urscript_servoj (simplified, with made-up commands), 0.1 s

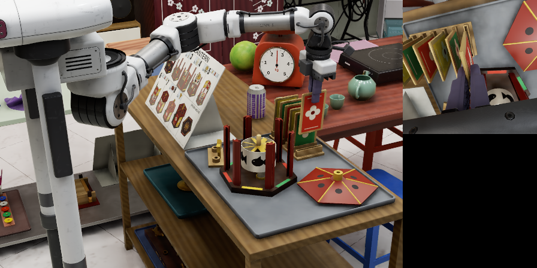R joints -44 100 88 75 -95 -97 147, 844 77 196, 0 7 -100, 3 -100 -7, 4. Torso joints 584. Base. Camera -50 -1342 894, 33 84 -44, 93 -38 -2
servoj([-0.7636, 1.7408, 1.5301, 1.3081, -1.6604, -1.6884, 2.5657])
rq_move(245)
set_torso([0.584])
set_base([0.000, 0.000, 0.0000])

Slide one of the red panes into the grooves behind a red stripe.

servoj([-0.7654, 1.7976, 1.4729, 1.3113, -1.7120, -1.7622, 2.4484])
rq_move(254)
set_torso([0.585])
